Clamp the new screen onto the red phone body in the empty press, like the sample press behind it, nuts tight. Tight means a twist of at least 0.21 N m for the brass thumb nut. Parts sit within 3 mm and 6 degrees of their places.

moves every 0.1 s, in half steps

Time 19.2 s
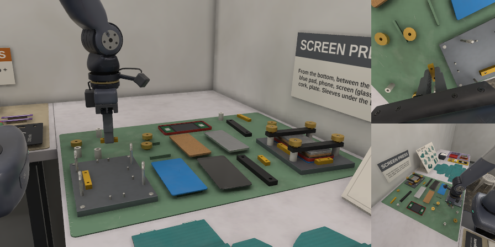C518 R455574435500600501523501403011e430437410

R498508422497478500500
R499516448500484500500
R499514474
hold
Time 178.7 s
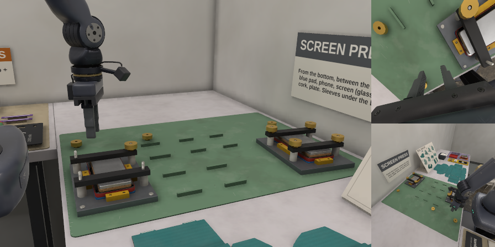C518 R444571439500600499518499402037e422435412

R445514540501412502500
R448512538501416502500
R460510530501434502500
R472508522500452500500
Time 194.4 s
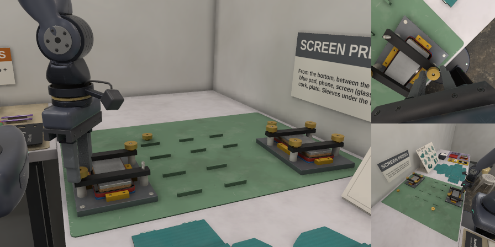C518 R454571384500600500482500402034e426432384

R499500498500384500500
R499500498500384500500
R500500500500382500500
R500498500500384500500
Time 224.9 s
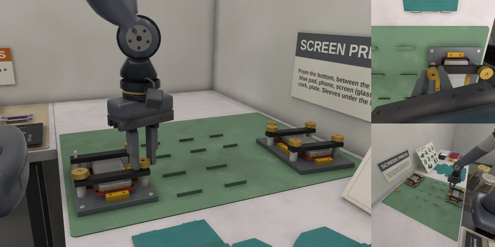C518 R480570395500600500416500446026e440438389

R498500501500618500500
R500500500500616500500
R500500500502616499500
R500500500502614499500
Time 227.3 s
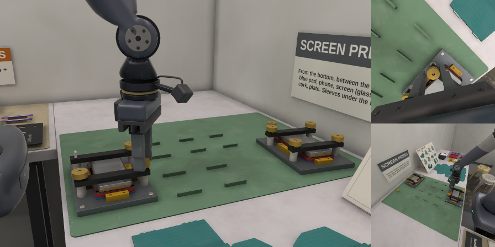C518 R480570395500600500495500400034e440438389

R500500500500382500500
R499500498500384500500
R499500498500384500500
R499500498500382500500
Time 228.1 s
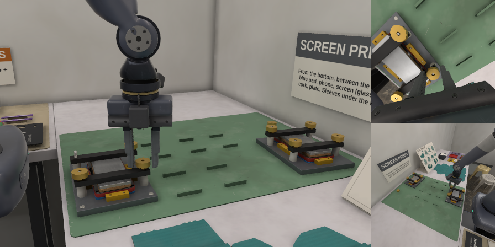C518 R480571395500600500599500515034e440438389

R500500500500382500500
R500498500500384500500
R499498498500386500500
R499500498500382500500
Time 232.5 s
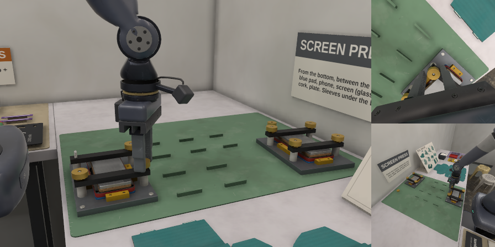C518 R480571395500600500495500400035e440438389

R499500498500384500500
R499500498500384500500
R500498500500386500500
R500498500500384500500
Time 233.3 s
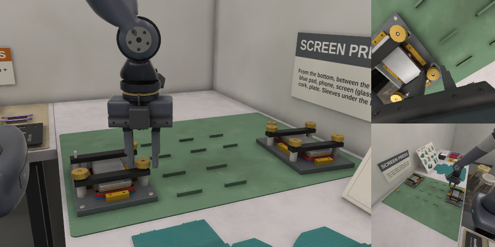C518 R480571395500600501599500515035e440438389

R500498500499382498500
R500500500499384498500
R499500498500384500500
R499500498500384500500
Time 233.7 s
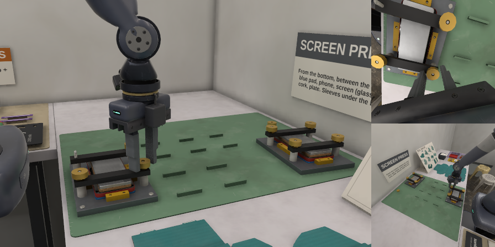C518 R480571395500600500550500586035e440438389

R500500500500392500500
R500500500500434500500
R499498498500476500500
hold
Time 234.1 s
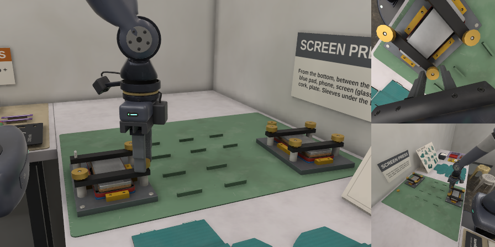C518 R480571395500600500512500599035e440438389

hold
R500500500500550500489
R500500500500598500500
R500500500500614500500
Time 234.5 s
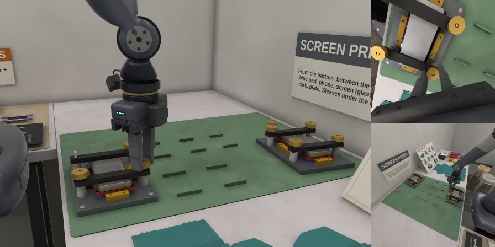C518 R480571395500600500556500583027e440438389

R500500500500616500500
R500500500500618500500
R500500500500618500496
R500500500500618500500
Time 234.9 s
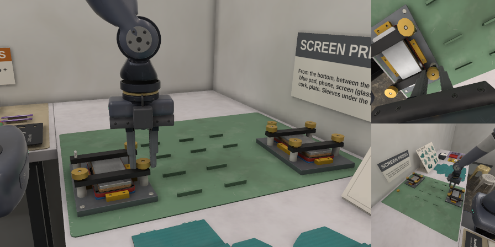C518 R480571395500600500600500509026e440438389

R500500500500618500500
R500500500500616500500
R500500500500616500500
R500500500500616500500
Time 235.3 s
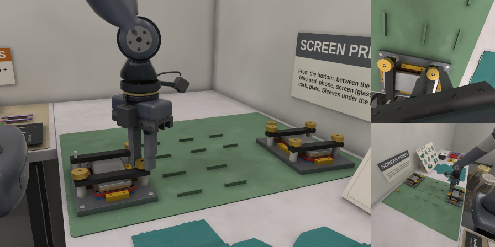C518 R480571395500600500570500428026e441438389

R500500500500618500500
R500500500500616500500
R500500500500618500500
R500500500500618500500
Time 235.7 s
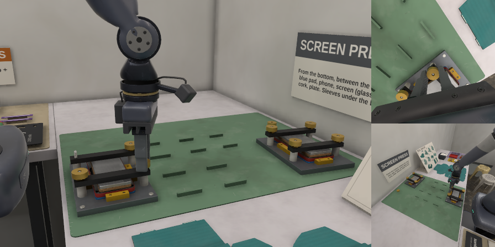C518 R480571395500600500488500401026e441438389

R498500501500614500500
R498500501500616500500
R498500501500618500500
R498500501500616500500
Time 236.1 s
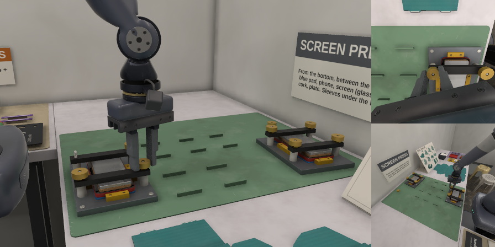C518 R480571395500600500416500446026e441438389

R498500501500616500500
R498500501500618500500
R498500501502616499500
R498500501502616499500
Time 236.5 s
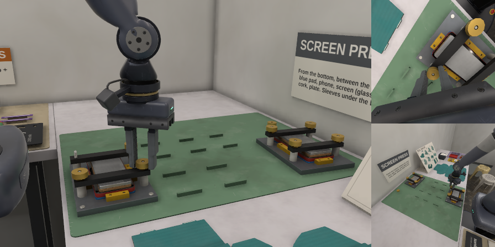C518 R480571395500600500405500531026e441438389

R500500500500614500500
R500500500500618500500
R500500500500602500510
R500500500500518500508
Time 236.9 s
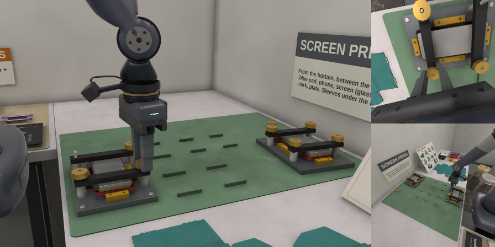C518 R480571395500600500450500587032e441438389

R500500500500430500500
R498500501500390500500
R500500500500384500500
R499500498500382500500
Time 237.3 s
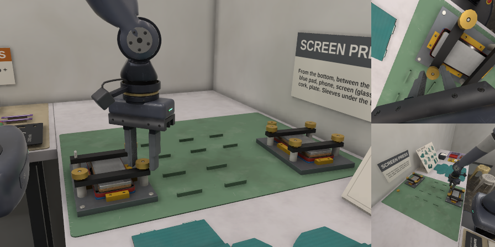C518 R481571395500600500403500525034e441438390

R499500498500380500500
R499498498500382500500
R500498500500382500500
R500500500500382500500
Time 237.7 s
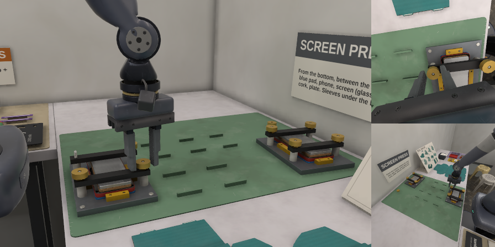C518 R480571395500600500421500439034e441438390

R499500498500384500500
R499500498500384500500
R500498500500384500500
R500498500500384500500
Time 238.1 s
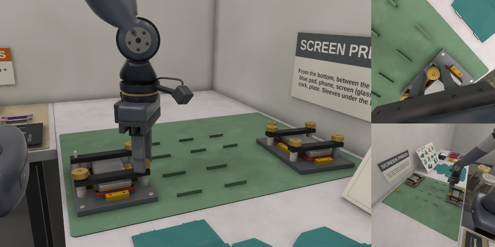C518 R480571395500600500498500400034e441438389

R500500500500382500500
R499500498500384500500
R499500498500384500500
R499500498500384500500
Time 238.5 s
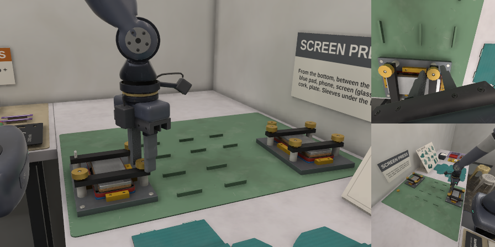C518 R480571395500600500576500435034e441438389

R500500500500382500500
R500498500500382500500
R499498498499400498488
R499500498499482498500
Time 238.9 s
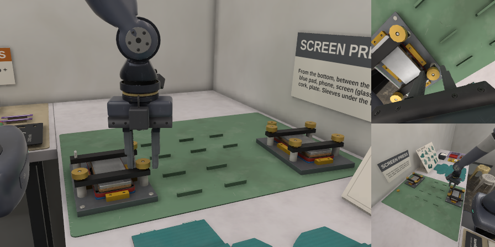C518 R480571395500600500600500504030e441438389

R500500500500570500500
R500500500501610502500
R499500498500616500500
R499500498500618500495
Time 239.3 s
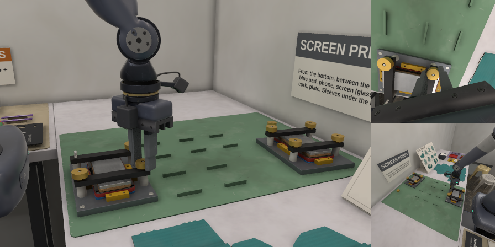C518 R481571395500600500572500431026e441438389

R499500498500618500500
R497500500500618500500
R497500500500618500500
R497500500502618499500
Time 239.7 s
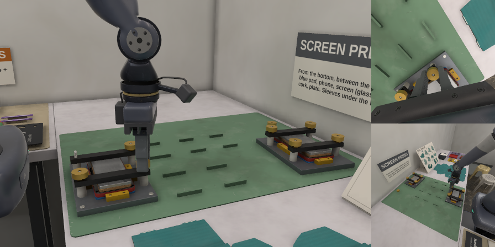C518 R481571395500600500490500400025e441438390

R497500500502618499500
R498500501501616502500
R498500501501614502500
R498500501502596499500
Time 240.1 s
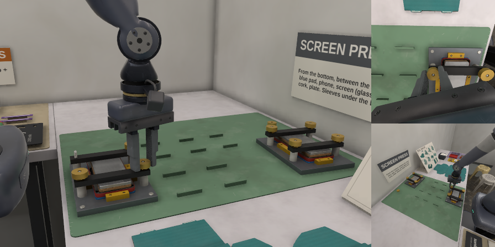C518 R481571395500600500418500443025e441438389

R498500501502576499500
R498500501502568499500
R498500501502568499500
R500500503502566499500
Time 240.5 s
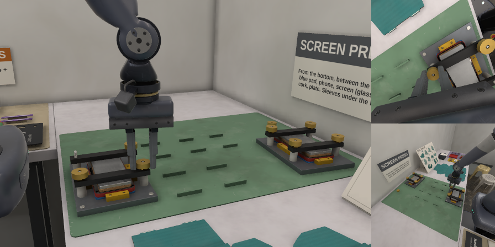C518 R480571395500600500400500491025e441438389

R500500503502564499500
R500500503500550500500
R500500500500484500500
hold
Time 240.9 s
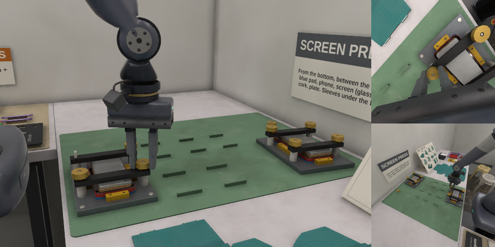C518 R480571395500600500400500504026e441438390

hold
hold
hold
R499500498500510500500
R499500498500520500500
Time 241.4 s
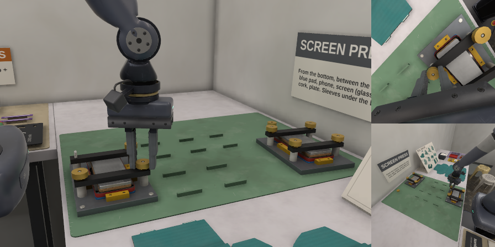C518 R480571395500600500400500507026e441438389

R499500498500518500500
hold
hold
hold
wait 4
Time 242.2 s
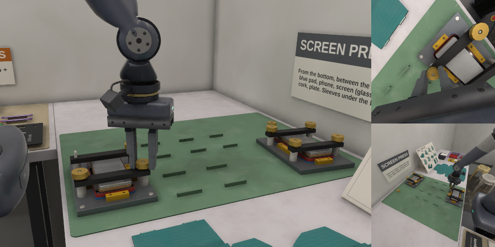C518 R480571395500600500401500512025e441438389

R499500498500512500490
R499500498500522500500
R499500498500518500500
hold
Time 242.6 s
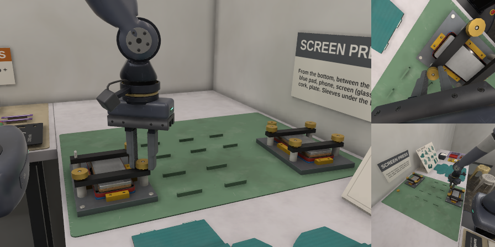C518 R480571395500600500402500521025e441438389

hold
hold
hold
R499500498500504500511
hold
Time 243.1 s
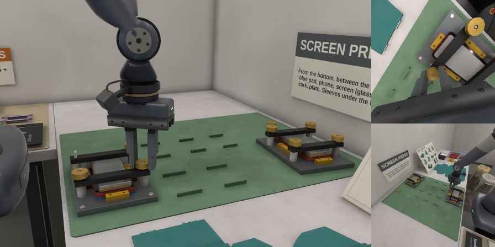C518 R480571395500600500403500522030e441438389

hold
hold
hold
hold
R503476503500496500500
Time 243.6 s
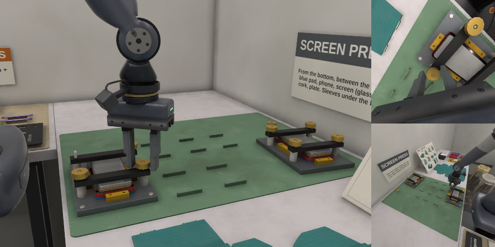C518 R480571395500600500403500523036e441438389

R512456514497488500500
R534468539493470501503
R561490566490450501500
R574506582487440501500
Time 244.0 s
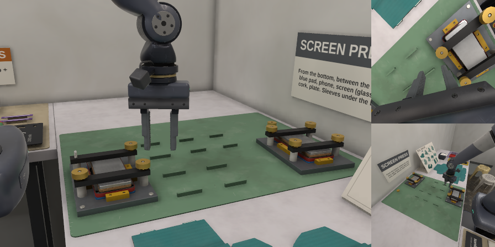C518 R490566405500600494400500495039e440438394

R578508586486434499500
R583508589486432496500
R585508591488432492500
R585510591489432491500
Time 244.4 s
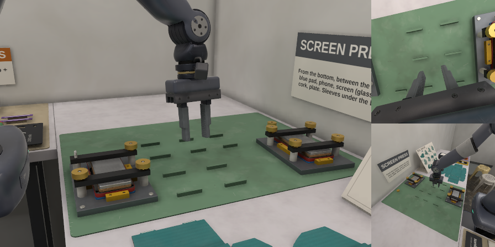C518 R509568425509598485416500446039e450447407

R585508591489432491500
R586508592491432489500
R584508594492432488500
R583508592495432486500
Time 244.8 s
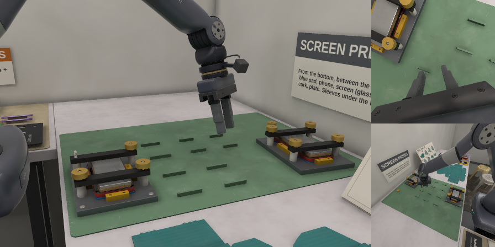C518 R528570446524596486454499411039e457458419

R584506594497432484500
R584506594498434486500
R584506596500432484500
R583506595502432485500
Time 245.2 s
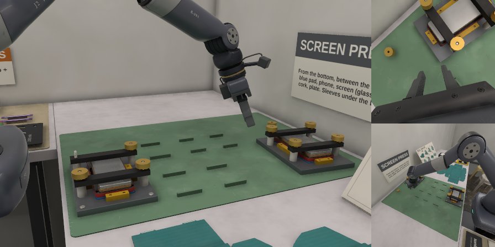C518 R546572468538593501504499400039e463471426

R583506598504432483500
R580506595505434485500
R575504589507438486500
R562502571506450489500
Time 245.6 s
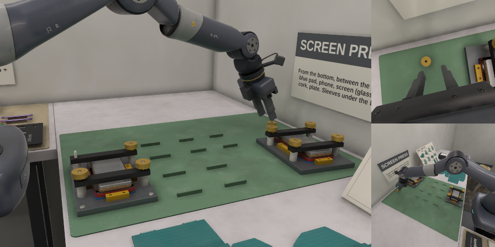C518 R563574488541588522549499413039e471490431

R546502553506462492500
R524500527506478495500
R508498506
hold
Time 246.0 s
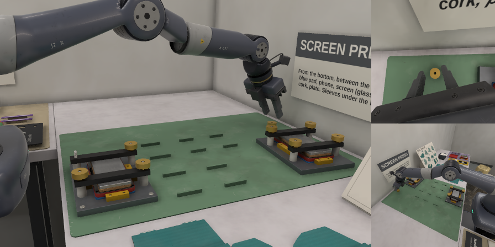C518 R568574494540587530561500421039e475503432

hold
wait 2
R500496497
R499494496
R499496496
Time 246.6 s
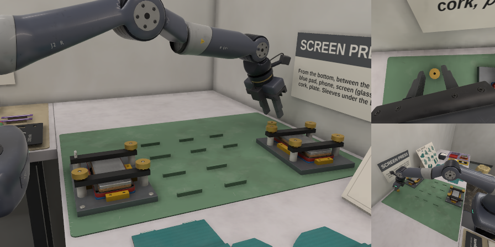C518 R568574493540587530561500421039e475502432

hold
hold
hold
R499514498
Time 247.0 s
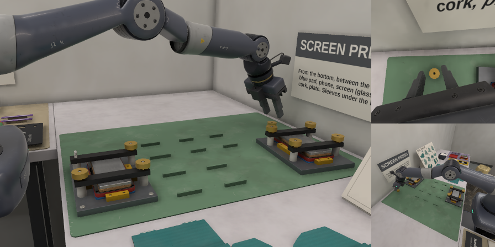C518 R568574493540587530561500421039e475502432

R498528501
R498532501
R499528498
R499514498
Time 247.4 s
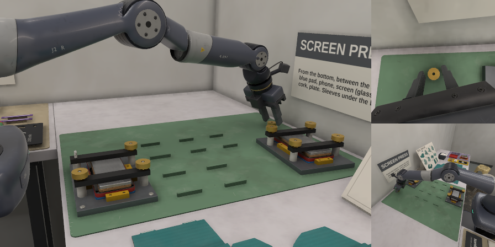C518 R568580494540587530561500421039e475507432

hold
hold
R497498497500500500484
hold
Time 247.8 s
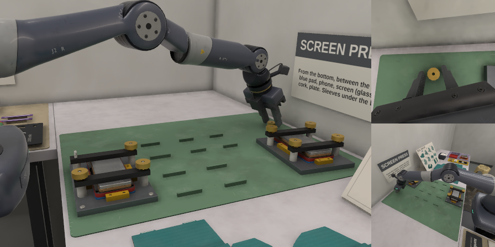C518 R568581494540587530561500421035e475507432

hold
hold
hold
R499498498500500500495
hold
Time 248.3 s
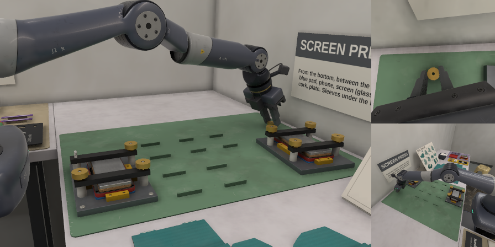C518 R568581494540587530561500421027e475507432

hold
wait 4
R485478489501492502500
R467460478501484502500
R446456462500472500500
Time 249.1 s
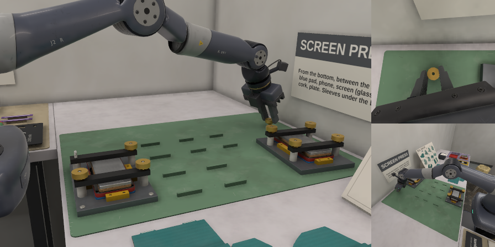C518 R564577492538587533565500424027e474497430

R424468450500460500500
R408474440500452500500
R396482429498446501500
R390486426498442501500
